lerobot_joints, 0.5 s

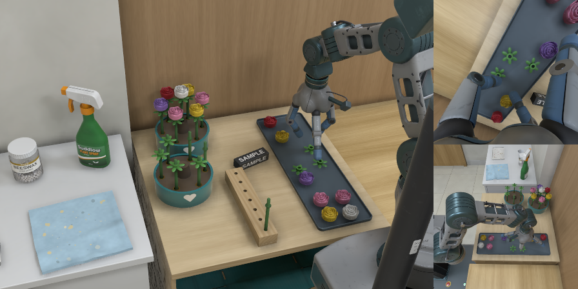R joints 32 -47 23 106 0 51 -61, 569 15 80, 0 0 -100, 24 97 0, 28, tips 0 -24 158, 124 0 138, 0 23 158, -124 0 138. Torso joints 535. Base. Camera -561 643 1059, 74 -24 -63, -29 -96 2
{"j1.pos": 31.9, "j2.pos": -47.4, "j3.pos": 23.2, "j4.pos": 105.6, "j5.pos": -0.3, "j6.pos": 51.3, "j7.pos": -60.5, "grip.pos": 17, "thumb_x.pos": 0.0, "thumb_y.pos": -23.7, "thumb_z.pos": 157.7, "index_x.pos": 124.2, "index_y.pos": 0.0, "index_z.pos": 138.0, "middle_x.pos": 0.0, "middle_y.pos": 23.2, "middle_z.pos": 157.6, "ring_x.pos": -123.8, "ring_y.pos": 0.0, "ring_z.pos": 138.4, "t1.pos": 534.9, "forward.pos": 0.0, "left.pos": 0.0, "turn_left.pos": 0.0}

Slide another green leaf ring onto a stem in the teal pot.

{"j1.pos": 33.2, "j2.pos": -46.0, "j3.pos": 26.0, "j4.pos": 105.8, "j5.pos": -0.3, "j6.pos": 48.0, "j7.pos": -61.3, "grip.pos": 17, "thumb_x.pos": 0.0, "thumb_y.pos": -23.9, "thumb_z.pos": 157.8, "index_x.pos": 123.6, "index_y.pos": 0.0, "index_z.pos": 137.5, "middle_x.pos": 0.0, "middle_y.pos": 23.3, "middle_z.pos": 156.9, "ring_x.pos": -124.4, "ring_y.pos": 0.0, "ring_z.pos": 138.4, "t1.pos": 535.0, "forward.pos": 0.0, "left.pos": 0.0, "turn_left.pos": 0.0}
